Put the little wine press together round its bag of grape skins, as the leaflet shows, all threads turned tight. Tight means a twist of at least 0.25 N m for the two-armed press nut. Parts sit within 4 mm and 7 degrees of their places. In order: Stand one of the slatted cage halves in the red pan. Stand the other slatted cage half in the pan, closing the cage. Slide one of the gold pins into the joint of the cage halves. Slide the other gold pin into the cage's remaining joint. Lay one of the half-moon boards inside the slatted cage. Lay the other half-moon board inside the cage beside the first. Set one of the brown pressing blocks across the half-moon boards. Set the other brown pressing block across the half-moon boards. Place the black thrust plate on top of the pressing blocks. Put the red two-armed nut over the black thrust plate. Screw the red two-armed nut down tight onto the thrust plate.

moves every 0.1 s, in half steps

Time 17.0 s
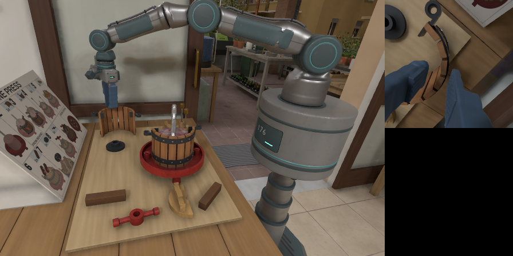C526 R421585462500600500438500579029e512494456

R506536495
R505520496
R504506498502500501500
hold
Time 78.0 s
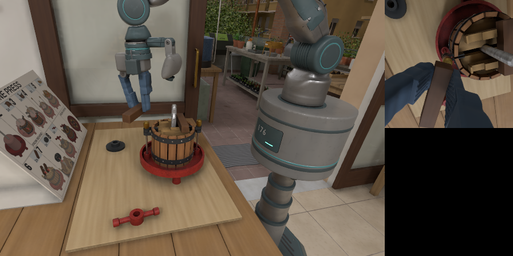C526 R474558398509600498598491483022e543444425

R582498579502420493500
R570518561501436494500
R546536538500458496500
R526544518500480498500
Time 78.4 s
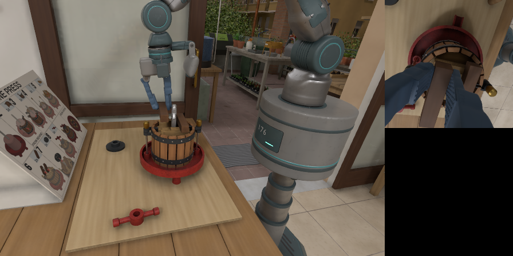C526 R486563410512599502597488523022e549438430

R511528506500492498500
hold
R504496501
hold
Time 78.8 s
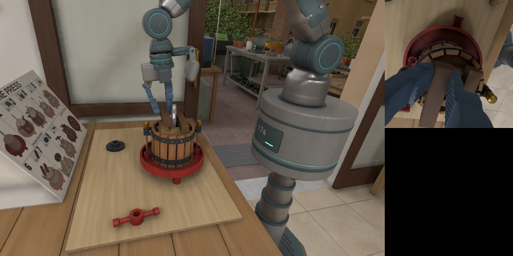C526 R487565410513599502596487525022e547439430

R502498500
hold
hold
R502498499
hold
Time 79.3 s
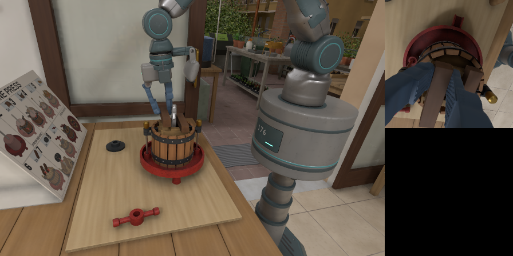C526 R487565410513599502596487525022e547439430

hold
R502498500
hold
R504502501
R504506501500502502500
R504510499
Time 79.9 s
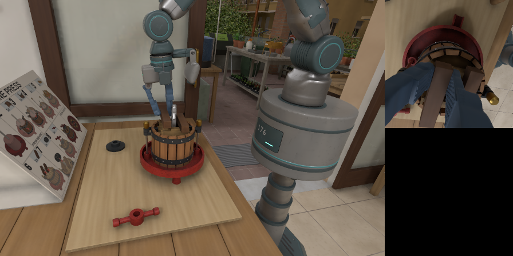C526 R487567410512599502596488524022e547439429

R504510499
R504510501
R502510500
R502510500
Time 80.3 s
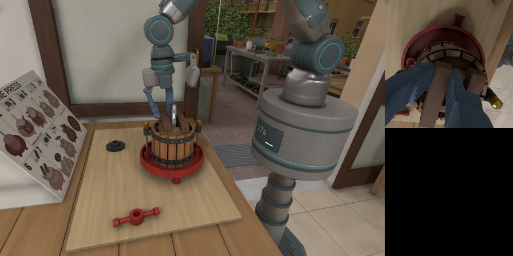C526 R487569410512599502596488524022e546440429

R502506500
R502502500
R502500500
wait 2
R502498500500500500510
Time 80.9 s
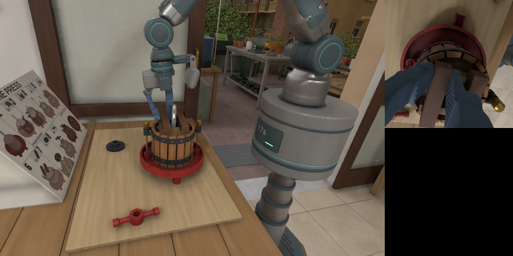C526 R487570410512599502596488524022e545441429

R502498500500500500506
hold
hold
hold
hold
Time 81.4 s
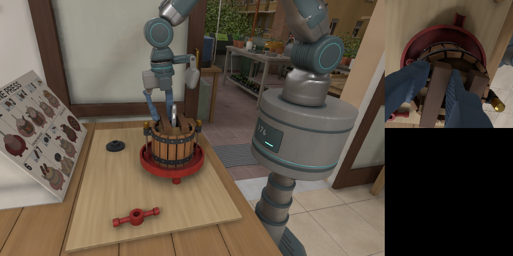C526 R487571410512599502596488524028e545441429

R504478501
R504458501500502500522
R495448505500506500500
R479454509500510500500
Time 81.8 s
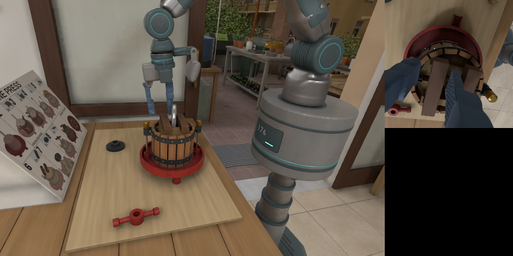C526 R487564410512599502597488522050e548438430

R451480516502520500500
R428508522502528502500
R413534527500534502500
R409550530500538502500
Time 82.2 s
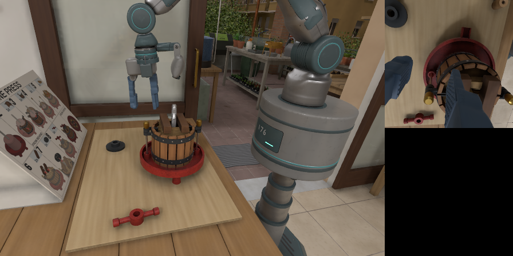C526 R472564415512599500599488503050e540445432

R409562530500538504500
R415570528500536504500
R420578525500534504500
R425584524501532504500
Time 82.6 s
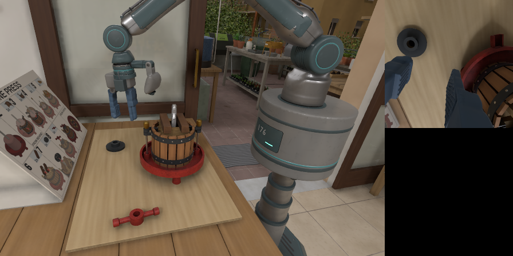C526 R453579421511599497596489476050e525463435

R435590520500528502500
R449590516501522502500
R467576510500514504500
R486554504
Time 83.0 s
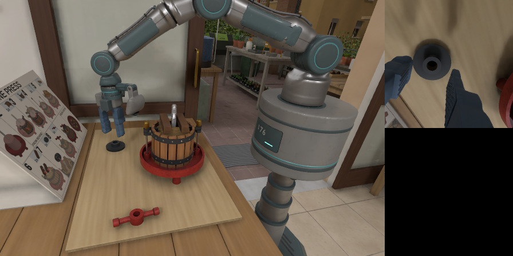C526 R441598425510599496591489460050e515484437

R499526498
R501508497
hold
R502498499500500500500
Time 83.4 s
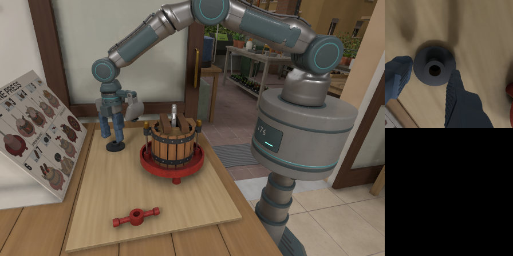C526 R440602425509600496591490460050e514486437

hold
hold
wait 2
R504494498
R505494498
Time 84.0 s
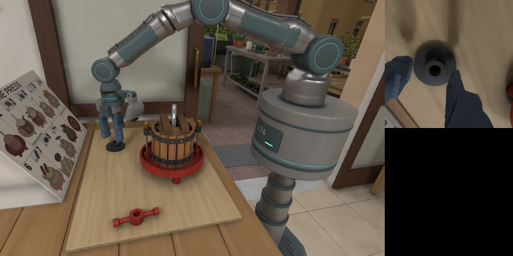C526 R440602425509600496591490460050e514487437

hold
hold
hold
R503512501
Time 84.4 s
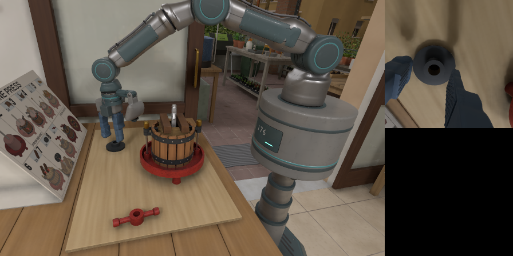C526 R440602424509600496591490460050e515486437

R501526502
R498530501
R498524501
R501512502
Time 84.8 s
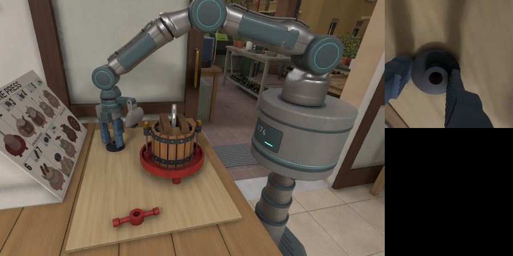C526 R440609425509599496591490460050e513491437

hold
hold
R504498498500502500475
hold
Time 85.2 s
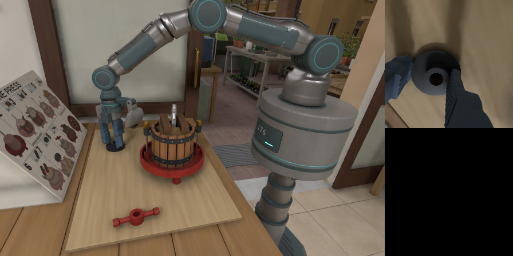C526 R440609425509599496591490459046e513492438

hold
hold
hold
hold
R504496498500498500493
